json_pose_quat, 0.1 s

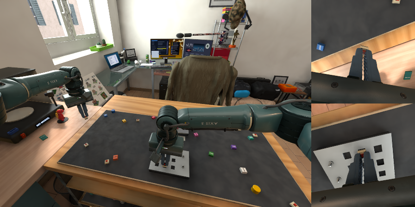R 410 -23 52, 0 0 -100, 18 98 0, 5. L 616 376 109, 0 1 -100, -70 72 1, 5. Base. Camera 118 3 496, 85 3 -53, 3 -100 0
{"right": {"position": [0.410, -0.023, 0.052], "rotation": [0.000, -0.090, -0.996, 0.000], "gripper": 0.005}, "left": {"position": [0.616, 0.376, 0.109], "rotation": [0.001, 0.377, -0.926, -0.004], "gripper": 0.005}, "base": [0.000, 0.000, 0.000]}

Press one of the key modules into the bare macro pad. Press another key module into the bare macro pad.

{"right": {"position": [0.410, -0.023, 0.042], "rotation": [0.001, -0.090, -0.996, 0.000], "gripper": 0.000}, "left": {"position": [0.616, 0.376, 0.108], "gripper": 0.000}}
